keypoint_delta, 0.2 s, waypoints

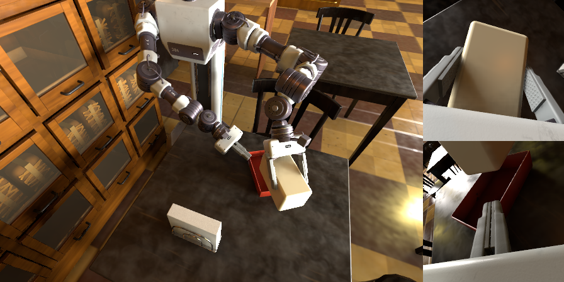R 148 657 496, 74 29 -61, -68 25 -69, 0. L 234 571 341, 16 69 -71, -97 0 -23, 87. Camera 1419, 0 74 67, 100 0 0

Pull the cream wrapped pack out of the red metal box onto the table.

R500503500500502501500502501 L514500444518499498503500507
